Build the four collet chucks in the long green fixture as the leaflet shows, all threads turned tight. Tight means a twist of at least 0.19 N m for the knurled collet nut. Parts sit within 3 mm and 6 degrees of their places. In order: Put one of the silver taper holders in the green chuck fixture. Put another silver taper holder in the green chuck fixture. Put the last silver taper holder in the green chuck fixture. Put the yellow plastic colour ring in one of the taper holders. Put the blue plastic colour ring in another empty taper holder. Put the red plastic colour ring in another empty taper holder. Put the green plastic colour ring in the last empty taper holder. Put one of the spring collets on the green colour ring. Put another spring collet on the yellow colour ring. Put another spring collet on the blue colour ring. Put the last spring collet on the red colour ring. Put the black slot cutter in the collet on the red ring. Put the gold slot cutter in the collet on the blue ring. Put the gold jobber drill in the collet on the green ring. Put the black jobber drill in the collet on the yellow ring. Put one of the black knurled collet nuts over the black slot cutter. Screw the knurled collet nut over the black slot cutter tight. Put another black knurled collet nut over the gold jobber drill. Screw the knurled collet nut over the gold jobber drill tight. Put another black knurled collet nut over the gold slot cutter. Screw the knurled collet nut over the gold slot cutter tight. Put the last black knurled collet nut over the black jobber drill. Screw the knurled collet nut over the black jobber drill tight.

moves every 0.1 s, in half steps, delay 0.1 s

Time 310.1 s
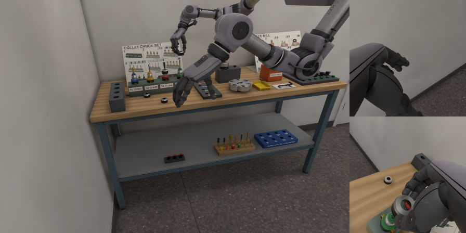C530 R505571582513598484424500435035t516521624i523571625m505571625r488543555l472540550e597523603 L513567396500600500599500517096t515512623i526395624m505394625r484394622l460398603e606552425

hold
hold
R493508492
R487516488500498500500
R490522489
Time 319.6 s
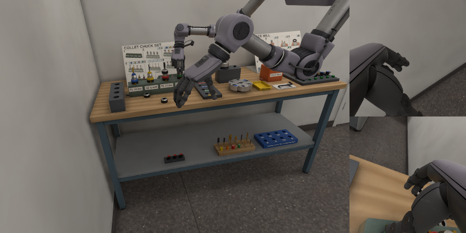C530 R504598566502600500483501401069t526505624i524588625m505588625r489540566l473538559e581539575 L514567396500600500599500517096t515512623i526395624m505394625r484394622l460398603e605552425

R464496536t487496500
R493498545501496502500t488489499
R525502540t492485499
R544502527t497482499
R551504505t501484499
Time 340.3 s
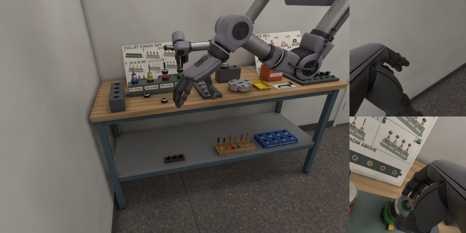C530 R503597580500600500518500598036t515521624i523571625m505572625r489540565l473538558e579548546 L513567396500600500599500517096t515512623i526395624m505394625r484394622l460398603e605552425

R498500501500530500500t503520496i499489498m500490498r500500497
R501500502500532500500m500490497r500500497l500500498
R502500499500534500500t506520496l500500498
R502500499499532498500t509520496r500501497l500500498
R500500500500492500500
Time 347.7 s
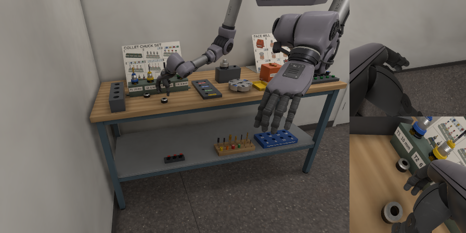C530 R478619532500600500435500576062t515508624i524585626m505585625r489540566l473538559e565558553 L560567364500600500575500566096t515512623i526395624m505394625r484394622l460398603e624552437

hold
R500500500500498500500
hold
hold
R499512496t500503500i500499500m500498500
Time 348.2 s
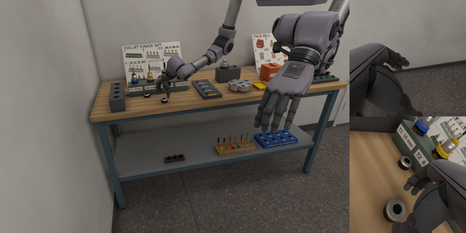C530 R478621532500600500434500575062t515508624i524585626m505585625r489540566l473538559e565559552 L560567364500600500575500566096t515512623i526395624m505394625r484394622l460398603e624552437

R496524495t500506500i500496500m500495500
R499526496
R500520500t500505500i500496500m500495500
R500518500t500504500i500495500m500495500
R500516500t500504500i500495500m500495500
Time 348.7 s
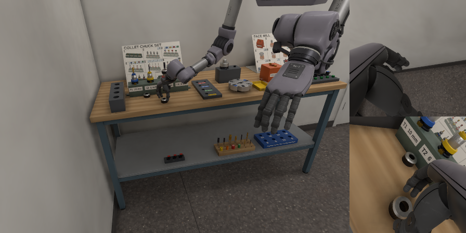C530 R477626531500600500434500575051t515515624i524581626m505580625r489540566l473538559e565559550 L560567364500600500575500566096t515512623i526395624m505394625r484394622l460398603e624552437

R500510500t500503500i500495500m500495500
Rt500504500i499495500m500496500
Ri499494500m500496500
Rt500504500i499494500m500496500
Rt500500501i500497500m500501500
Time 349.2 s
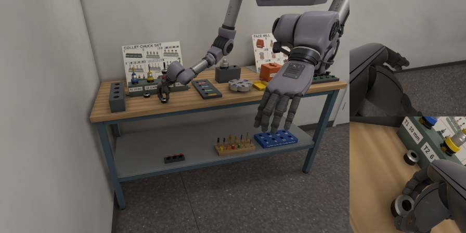C530 R477628531500600500434500575039t515519624i523573626m505573625r489540566l473538559e564559549 L560567364500600500575500566096t515512623i526395624m505394625r484394622l460398603e624552437

Rt500507499i500497499m500498499r500500499
Rt501515497i500494498m500494498r500500497l500500497
Rt502521495i499490498m500491498
Ri499490498m500491498r500500497
Rt502520495i499488497m500490497r500500497l500500498
R500494500l500500498
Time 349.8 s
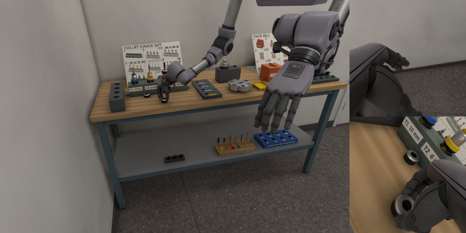C530 R477628531500600500434500575035t515522624i523572625m505572625r489540562l473538556e564559549 L560567364500600500575500566096t515512623i526395624m505394625r484394622l460398603e624552437

R500466500498490501500r500500497l500500498
R498434501498478501500i499489498l500501498
R496406501500466500500r500501497l500501498
R494388500500456500500
R492378501500450500500r500501498l500501498
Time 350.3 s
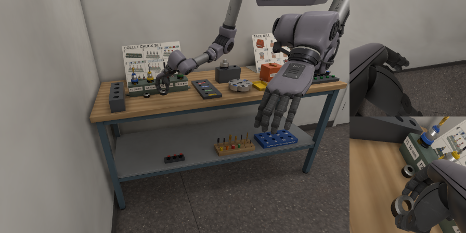C530 R477608531500600499418500557035t515522624i523571626m505572625r488541558l473539553e567557561 L560567364500600500575500566096t515512623i526395624m505394625r484394622l460398603e624552437

R487378500500450500500
R477374500500448500500
R463382498500448500500r500501499l500501499
R439402496500448500500
R420430495500452500500
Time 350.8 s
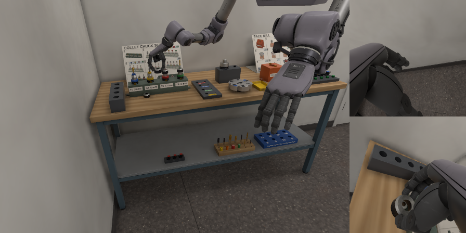C530 R468578531499600500401499512035t515522624i523571626m505572625r488542556l472540551e551542586 L560567364500600500575500566096t515512623i526395624m505394625r484394622l460398603e624552437

R413460493500458500500
R419490493500466500500
R439512494498474501500
R457520498498480501500
R477514502
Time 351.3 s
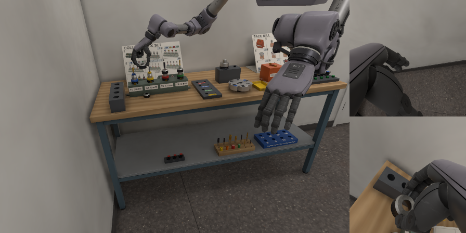C530 R451574529500600500402500483035t515522624i523571626m505572625r488542556l472540551e538534587 L560567364500600500575500566096t515512623i526395624m505394625r484394622l460398603e624552437

hold
hold
R498500501
hold
R498500501500498500500 B498492500
B495478500
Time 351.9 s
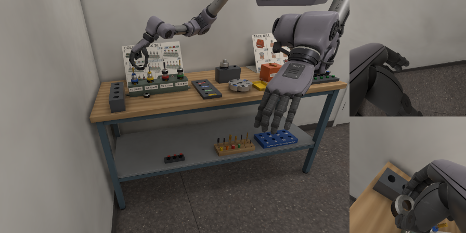C530 R449576529500600500402500480035t515522624i523571626m505572625r488542556l472540551e538535586 L560567364500600500575500566096t515512623i526395624m505394625r484394622l460398603e624552437

B493463500
R498496505 B491452501
B489446501
B489445501
B490451501
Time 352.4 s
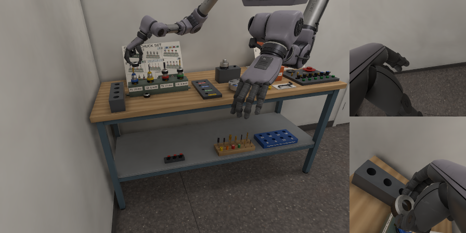C530 R437575550500600500402500479035t515522624i523571626m505572625r488542556l472540551e527534604 L548567385500600500575500566096t515512623i526395624m505394625r484394622l460398603e614552455

B492460501
B495474501
B498489500
hold
hold
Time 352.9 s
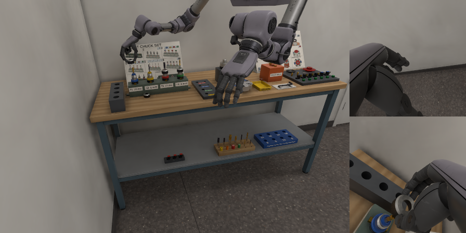C530 R429575563500600500402500479035t515522624i523571626m505572625r488542556l472540551e517534620 L541567399500600500575500566096t515512623i526395624m505394625r484394622l460398603e604552471

hold
hold
hold
hold
R501508510
R504516518500502500500
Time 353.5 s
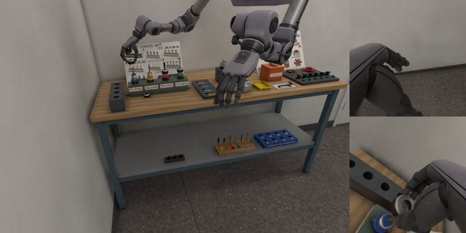C530 R429576563500600500402500479035t515522624i523571626m505572625r488542556l472540551e518534620 L541567398500600500575500566096t515512623i526395624m505394625r484394622l460398603e604552471

R503522514
R501524504500502500500
R502516499
R500504500
hold
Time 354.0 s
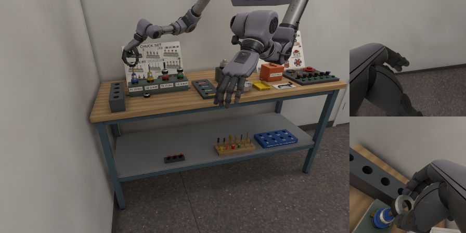C530 R430581565500600500402500480035t515522624i523571626m505572625r488542556l472540551e520535620 L541567398500600500575500566096t515512623i526395624m505394625r484394622l460398603e604552471

hold
R501510497
R501522496
R501530497
R498534501
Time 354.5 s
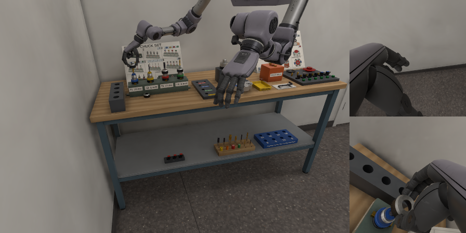C530 R430583565500600500402500480035t515522624i523571626m505572625r488542556l472540551e521537619 L541567398500600500575500566096t515512623i526395624m505394625r484394622l460398603e604552471

R498532501
R500526500
R500520500
R500518500
hold
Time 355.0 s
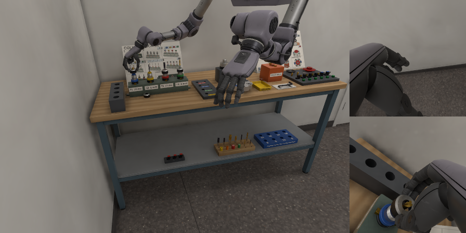C530 R430591565500600500402500480035t515522624i523571626m505572625r488542556l472540551e523541615 L541567398500600500575500566096t515512623i526395624m505394625r484394622l460398603e604552471

R500502500
hold
hold
R500500500
R500504500
R500508500
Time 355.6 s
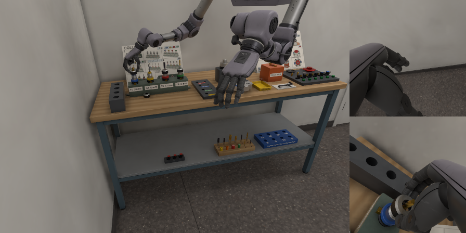C530 R430593565500600500402500480035t515522624i523571626m505572625r488542556l472540551e523542614 L541567398500600500575500566096t515512623i526395624m505394625r484394622l460398603e604552471

R500510500
R500510500
R500510500503500501500
R500510500
R500506500500500500500
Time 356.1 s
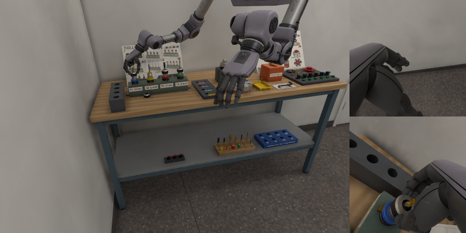C530 R430596565499600501402499480035t515521624i523571626m505572625r488542556l472540551e525544612 L541567398500600500575500566096t515512623i526395624m505394625r484394622l460398603e604552471

hold
hold
R500502500500546500500
R498502501500592500500
R499502498500610500500
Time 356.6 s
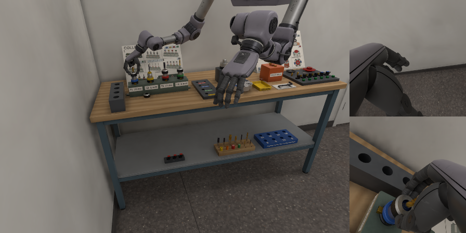C530 R430596565500600500400500503035t515521624i523571626m505572625r488542556l472540551e525546609 L541567398500600500575500566096t515512623i526395624m505394625r484394622l460398603e604552471

R500502500500612500500
R502502499501612502500
R502502499502610499500
R502502499502608499500
R503502501502602499500
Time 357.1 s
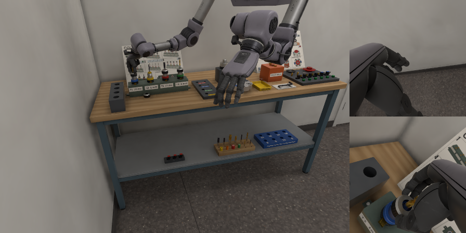C530 R429596565499600500452500588035t515522624i523571626m505572625r488542556l472540551e519550579 L541567398500600500575500566096t515512623i526395624m505394625r484394622l460398603e604552471

R504500499502564499500
R504500499501524497500
hold
hold
R502502499500500500500t501515497i500492498m500493498
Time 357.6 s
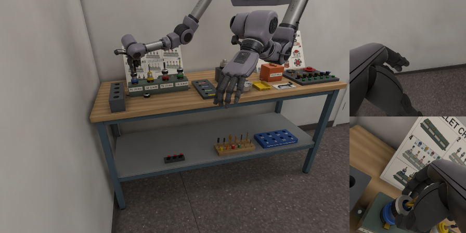C530 R429596565499600501489499599035t515522624i523571626m505572625r488542556l472540551e510544567 L541567398500600500575500566096t515512623i526395624m505394625r484394622l460398603e604552471

R502502499500492500500t500505499i500497499m500497499
R502502499500458500500t500499500i500501500m500501500
R502502499499420498500
R504502501499402498500t500499500m500501500
R502500499500400500500i500501500m500501500
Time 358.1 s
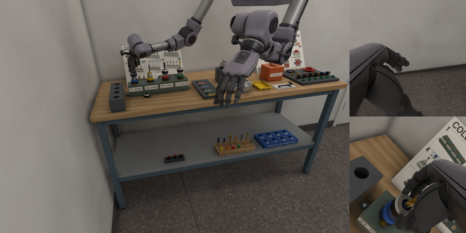C530 R430596565500600501450499587039t515520624i523573626m505573625r488542556l472540551e516548574 L541567398500600500575500566096t515512623i526395624m505394625r484394622l460398603e604552471

R502500499498400501500t500497500i500502500m500503500
R501500497498398501500t500494500i501507500m500506500r500499503l500499502
R502500499498398501500t500491500i501511499m500509500r500499505l500499504
R502498499497398499500t500490500i501511499m500511500r500499505l500499504
R501498502497398499500t500491500i501508500m500509500r500499506l500499505
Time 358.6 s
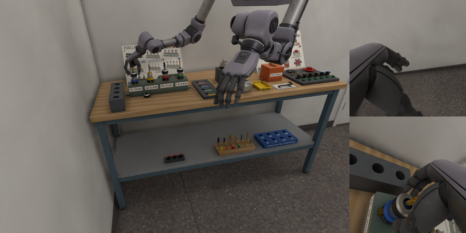C530 R430597565500600501400500510054t515513624i524583625m505581625r488541560l473539554e526549601 L541567398500600500575500566096t515512623i526395624m505394625r484394622l460398603e604552471

R497498499498404501500r500499505l500499504
R481502490496440501500r500499504l500499504
R466506476
R473506461497496499500
R485502459
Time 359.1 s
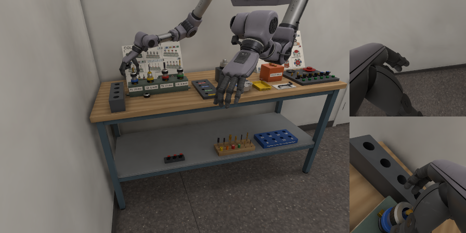C530 R426598560501600500410500456073t515501624i524589626m505588625r489540566l473538559e519542609 L541567398500600500575500566096t515512623i526395624m505394625r484394622l460398603e604552471

R478498468t500505501
R467496480t500507501
R460496501t499508501
R461498527t498509500
R474498545t494508500
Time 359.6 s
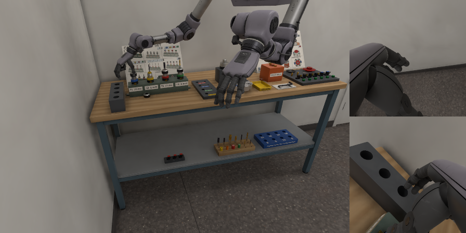C530 R419598556501600499410500456071t522503625i524589626m505588625r489540566l473538559e516544600 L541567398500600500575500566096t515512623i526395624m505394625r484394622l460398603e604552471

R488500555t492505500
R511504549t490495500
R535508532t490487500
R546508503t493483499
R545508478t498480499
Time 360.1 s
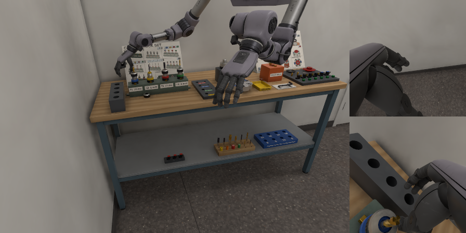C530 R420597566500600500410500456056t509518624i524589626m505588625r489540566l473538559e515540608 L540567398500600500575500566096t515512623i526395624m505394625r484394622l460398603e604552471

R530506459t502485499
R512502451t506492500
R487498458t509499501
R469498473t509504501
R460498500t506507501
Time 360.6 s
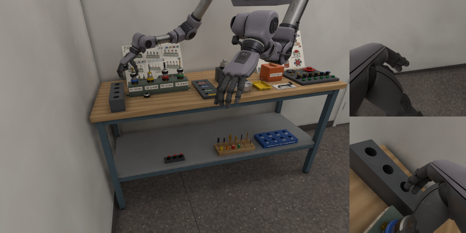C530 R423598556501600500410501455079t514495623i524589626m505588625r489540566l473538559e518544604 L541567398500600500575500566096t515512623i526395624m505394625r484394622l460398603e604552471

R461498520t502509501
R475498524t496509501
Rt495508500
Rt491504500
Rt491500500
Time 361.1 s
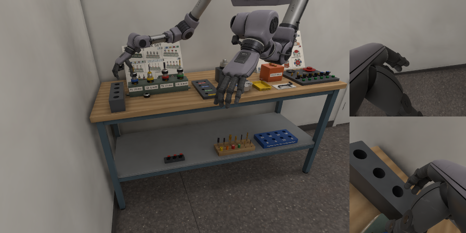C530 R417598557500600499410500456064t525509624i524589626m505588625r489540566l473538559e514542600 L541567398500600500575500566096t515512623i526395624m505394625r484394622l460398603e604552471

Rt490496500
Rt488494500
R500502513t488492499
R500502530t488490499
R504502547t491488499
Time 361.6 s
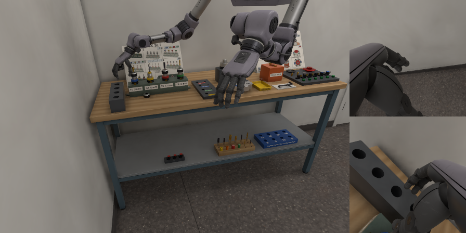C530 R416597558500600499410499456059t515514624i524589626m505588625r489540566l473538559e513542600 L541567398500600500575500566096t515512623i526395624m505394625r484394622l460398603e604552471

R519504546t493484499
R535506528t498484499
R539504497500500500500t502490499
R534500475t505497500
R523500462t507503501
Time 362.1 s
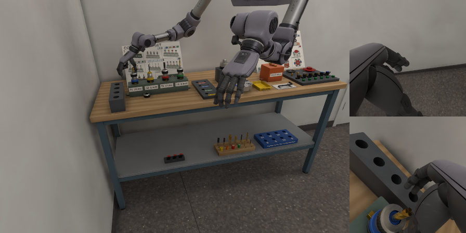C530 R423598564500600500410500456076t507498623i524589626m505588625r489540566l473538559e517540610 L541567398500600500575500566096t515512623i526395624m505394625r484394622l460398603e604552471

R507500455t508506501
R486498460t507507501
R468498475t506509501
R458498502t503508501
R462498524t500508500
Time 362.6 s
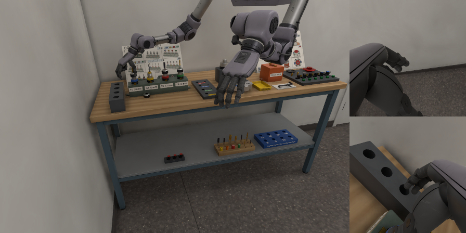C530 R421598555500600500410500456072t519501624i524589626m505588625r489540566l473538559e517544601 L541567398500600500575500566096t515512623i526395624m505394625r484394622l460398603e604552471

R475498543t496507500
R487498553t490506500
R509500550t487497500
R532506535t490488500
R546510505t492482500
